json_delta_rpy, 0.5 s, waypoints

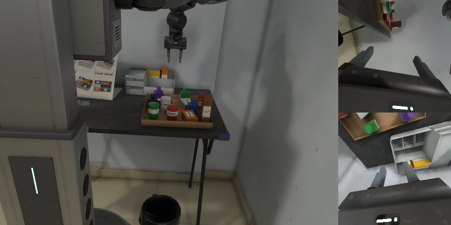R 613 -377 925, 27 -2 -96, 4 100 -1, 49. L 81 -57 826, 30 -95 -9, -30 -18 94, 110. Base. Camera -674 -302 1193, 91 -5 -41, -2 -100 6

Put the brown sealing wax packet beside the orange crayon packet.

{"right": {"position": {"x": -125.9, "y": -48.8, "z": -7.1}, "rotation": {"roll": 0.5, "pitch": 0.6, "yaw": 1.0}}, "left": {"position": {"x": 0.0, "y": 0.0, "z": -0.1}}, "base": {"forward": -0.1, "left": 0.0, "turn_left": 0.0}}
